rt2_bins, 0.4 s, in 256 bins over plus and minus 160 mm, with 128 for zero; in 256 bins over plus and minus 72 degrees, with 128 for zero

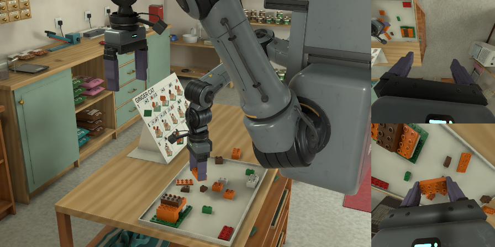R 458 -140 108, 0 0 -100, 78 -62 0, 62. L 440 230 533, 0 0 -100, 0 100 0, 94. Base. Camera -202 997 831, 49 -78 -38, -85 -53 0

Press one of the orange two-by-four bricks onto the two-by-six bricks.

0 134 219 128 128 128 182 112 128 128 128 128 128 128 0 128 128 128
